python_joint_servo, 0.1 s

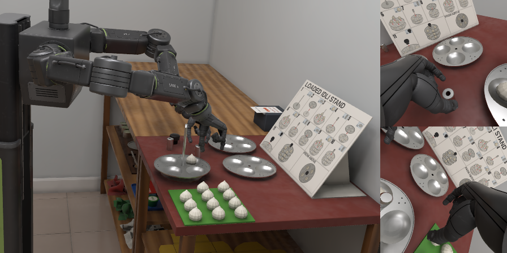R joints 105 50 -116 105 68 -46 35, 574 -192 116, 6 -13 -99, 88 47 -1, 37, tips 13 5 104, 13 73 105, 5 37 63, -8 33 56, -17 33 50. L joints 90 31 -111 109 35 -52 122, 537 1 62, 6 -47 -88, -99 -14 0, 27, tips 13 -12 104, 13 -66 105, 5 -37 63, -8 -34 56, -18 -33 50. Torso joints 716. Base. Camera 463 -1672 703, 2 94 -33, 100 1 9
right.servo_j([1.838, 0.872, -2.021, 1.826, 1.185, -0.795, 0.617])
right.gripper.move(0.037)
right.move_thumb(0.013, 0.005, 0.104)
right.move_index(0.013, 0.073, 0.105)
right.move_middle(0.005, 0.037, 0.063)
right.move_ring(-0.008, 0.033, 0.056)
right.move_little(-0.017, 0.033, 0.050)
left.servo_j([1.575, 0.535, -1.944, 1.906, 0.603, -0.905, 2.132])
left.gripper.move(0.027)
left.move_thumb(0.013, -0.012, 0.104)
left.move_index(0.013, -0.066, 0.105)
left.move_middle(0.005, -0.037, 0.063)
left.move_ring(-0.008, -0.034, 0.056)
left.move_little(-0.018, -0.033, 0.050)
torso.move(0.716)
base.move(0.000, 0.000, 0.000)

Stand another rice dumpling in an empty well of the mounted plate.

right.servo_j([1.798, 1.054, -2.043, 1.781, 1.421, -0.655, 0.284])
right.move_thumb(0.012, 0.005, 0.104)
right.move_little(-0.018, 0.034, 0.049)
left.servo_j([1.576, 0.535, -1.944, 1.905, 0.605, -0.904, 2.131])
left.move_thumb(0.012, -0.012, 0.104)
